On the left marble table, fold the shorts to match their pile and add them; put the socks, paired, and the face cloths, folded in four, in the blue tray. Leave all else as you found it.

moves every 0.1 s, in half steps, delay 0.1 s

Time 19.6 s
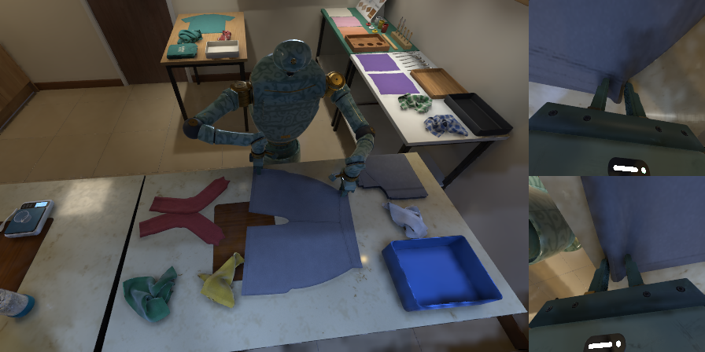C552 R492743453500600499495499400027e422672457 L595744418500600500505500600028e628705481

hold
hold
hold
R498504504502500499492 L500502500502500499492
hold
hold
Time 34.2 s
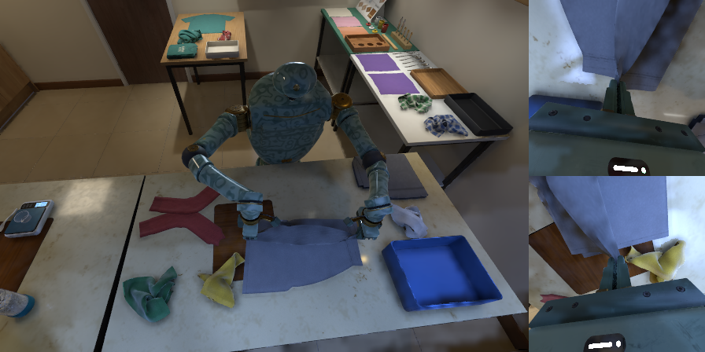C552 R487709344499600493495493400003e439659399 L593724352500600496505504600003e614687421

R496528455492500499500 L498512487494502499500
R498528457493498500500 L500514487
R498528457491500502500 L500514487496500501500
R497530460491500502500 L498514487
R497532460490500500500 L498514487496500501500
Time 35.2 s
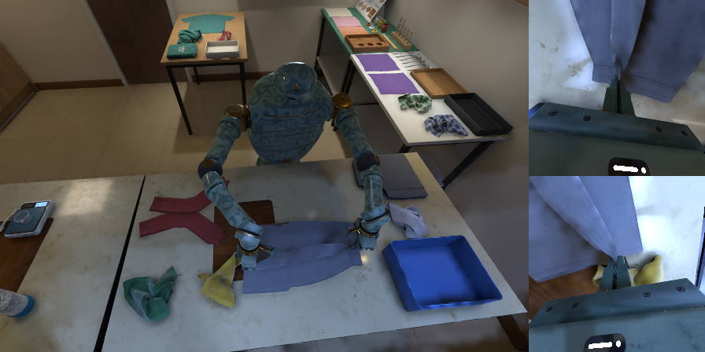C552 R486726323499598481495481402003e450671395 L592732345499600490505510599003e609689419

R498540467490500500500 L499522486
R497540470491500502500 L500520487496500498500
R497536472493500500500 L499518488494500499500
R497526480493500500500 L501516492
R498518487 L501510494
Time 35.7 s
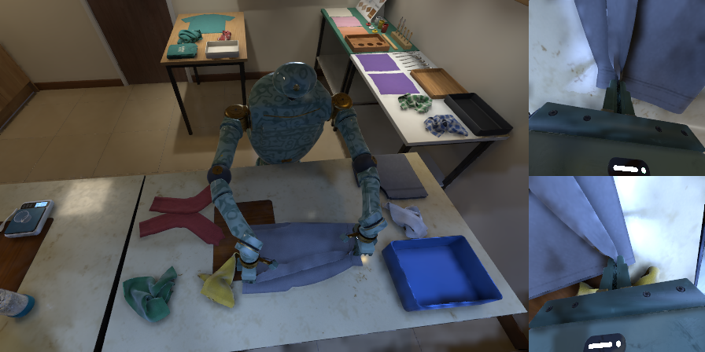C552 R485738313499597474495474403003e458678394 L591739340500599486505514599003e606691419

R497510492 L500504497
R498502497498500501500
hold
hold
hold
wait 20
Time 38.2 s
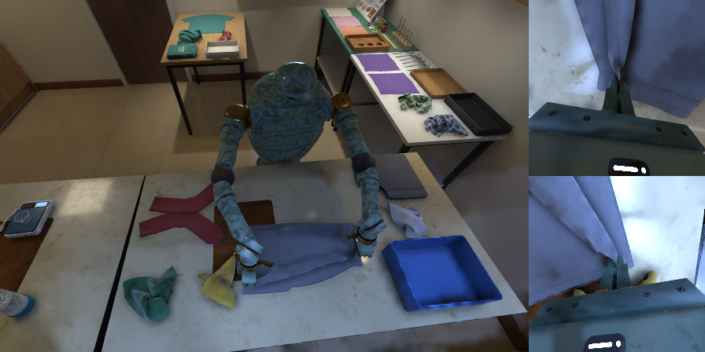C552 R485740312499596473495473404003e460679394 L591740340499599486505514599003e605690418

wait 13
R498498497498500501510 L500500497500500500510
R497498492498500501516 L500500493500500500516
R497498490 L500500490
R501496492500500500510 L498498491500500500510
R501496492 L498496491
R500496490500500500510 L498498491500500500510
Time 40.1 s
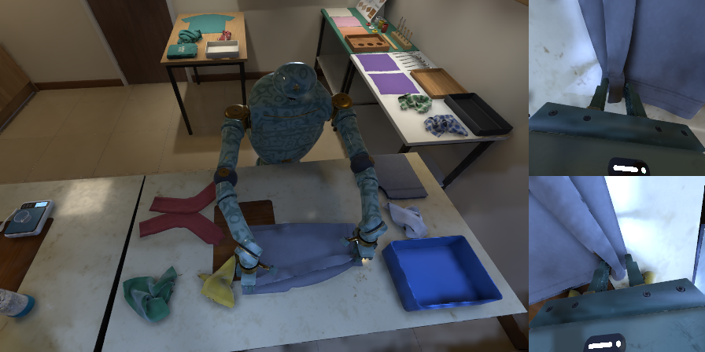C552 R485740310499596473496473404029e465679393 L591740338499599486505514599029e601687417

R500498490 L497498490
R501496492 L498498491
hold
R499498498 L502498499
hold
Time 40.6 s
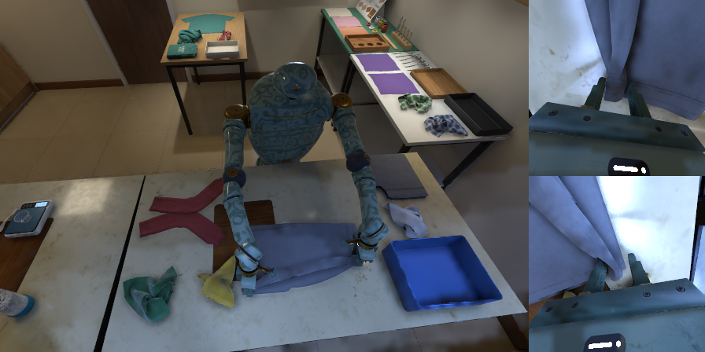C552 R485740308499596473496473404039e471679393 L591740336499599486505514599039e596683415

hold
hold
hold
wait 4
L499498498
L498498491496500501500
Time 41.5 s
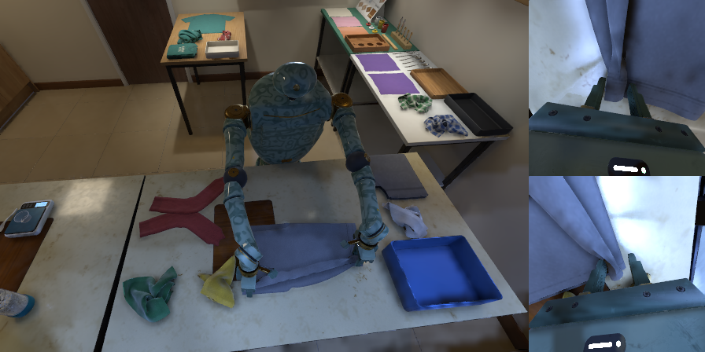C552 R485740307499596473496473404039e472679393 L591740335499599486505514599039e594681415

L500496483490500500500
L499496476487500500500e478482497
L499492468484500499500e474478495
L496484468480500500500e517512502
L499480476481500502500e556540511
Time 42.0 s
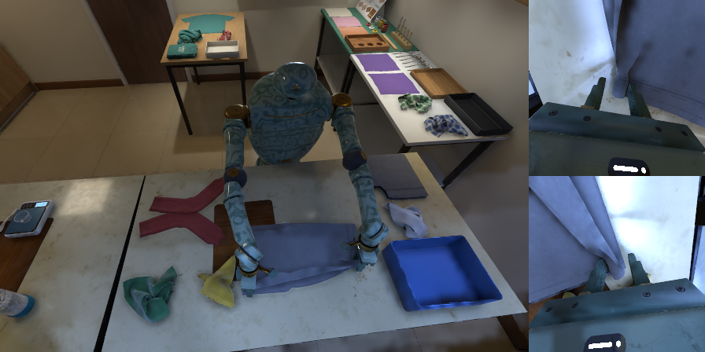C552 R484740307499596473496473404039e472679393 L590738328499597474505526597040e593680415

L502462493488500501500e556530511
L499446506496500501503
L496434515500500500500
L496432525507500500513
L493438538514500499500
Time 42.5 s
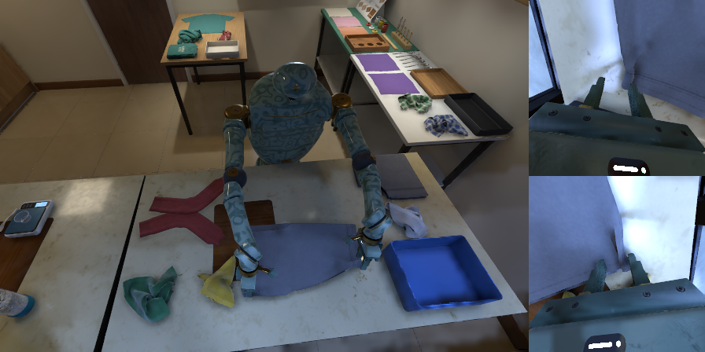C552 R485740307499596473496473404039e472679393 L591727329499595470505530595054e602683416

L485442551522500499510
L477446567524500499500
L471450579526500501509
L471458584524500499500e524496505
L471462582522502499504e535480506
